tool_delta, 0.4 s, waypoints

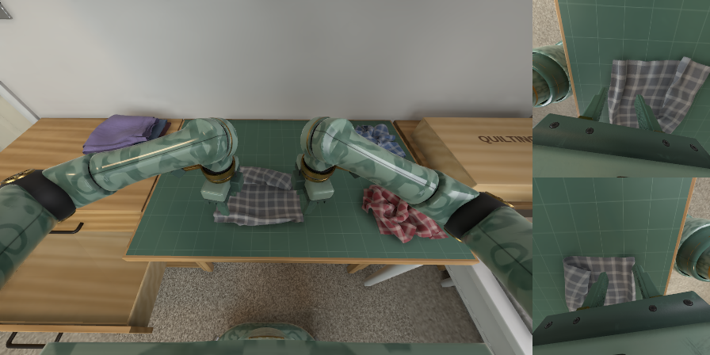R 99 442 274, -4 100 2, 18 3 -98, 48. L -98 443 270, 0 100 0, 20 0 98, 49. Base. Head 0 52. Camera 1323, 0 78 62, 100 0 0

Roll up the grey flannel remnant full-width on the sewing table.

R491514509498505521503 L491486510500500478500 B500500500 E500500
